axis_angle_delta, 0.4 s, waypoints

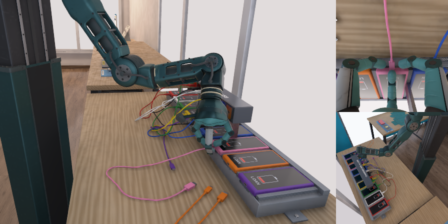R 568 -26 39, 13 8 -99, -1 100 7, 22, tips 0 -23 137, 21 12 136, -9 5 131. Base. Camera 631 -716 412, -27 89 -36, 95 30 4

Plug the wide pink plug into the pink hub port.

position: 0.0 0.0 0.1; rotation: 0.64 -0.77 -0.02 0.8; gripper: 3.0; thumb: 0.0 0.1 0.0; index: -0.2 -0.1 0.0; middle: -1.5 0.8 0.7
base: 0.0 0.0 0.0
